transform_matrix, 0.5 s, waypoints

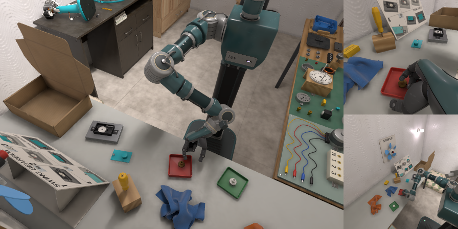R 536 -46 845, 62 16 -77, 25 -97 0, 30, tips 15 15 125, 15 77 125, 6 44 70, -10 41 62, -21 39 57. Base. Camera 1000 -4 1645, -62 -20 -76, -36 93 5
matrix: 0.741 0.250 0.623 0.536 0.195 -0.968 0.158 -0.046 0.643 0.005 -0.766 0.845; gripper: 0.030; thumb: 0.015 0.015 0.125; index: 0.015 0.077 0.125; middle: 0.006 0.044 0.070; ring: -0.010 0.041 0.062; little: -0.021 0.039 0.057
base: 0.000 0.000 0.000

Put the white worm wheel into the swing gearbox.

matrix: 0.647 0.533 0.545 0.524 0.414 -0.846 0.335 0.124 0.640 0.009 -0.769 0.850; gripper: 0.029; thumb: 0.015 0.016 0.125; middle: 0.006 0.044 0.074; ring: -0.010 0.041 0.066; little: -0.022 0.039 0.059
